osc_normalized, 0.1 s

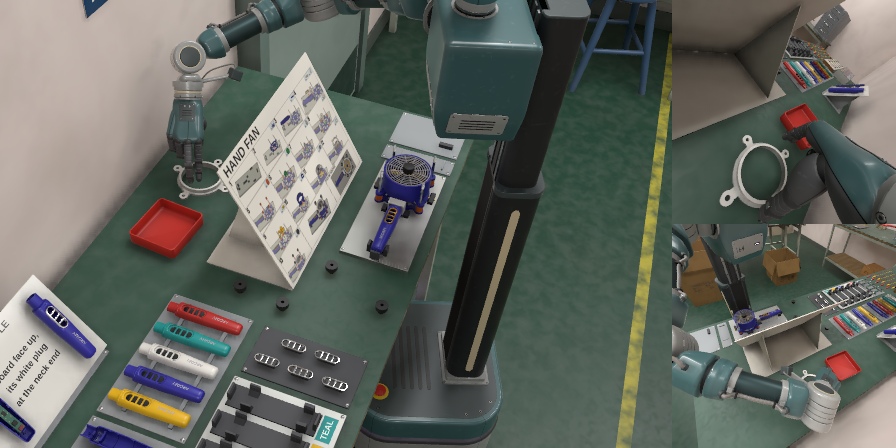R 576 -108 813, 0 0 -100, -4 100 0, 96, tips 16 -12 123, 24 101 126, 7 106 126, -10 41 66, -21 39 60. Base. Camera 314 1187 1963, -3 -70 -72, -100 -1 5

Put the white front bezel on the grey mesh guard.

[-0.004, -0.001, -0.058, 0.000, 0.000, 0.000, -1.00, 0.000, 0.000, 0.000, 0.000, 0.000, 0.000, 0.000, 0.000, 0.000, 0.000, 0.000, 0.000, 0.000, 0.000, 0.000, 0.000, 0.000, 0.000]
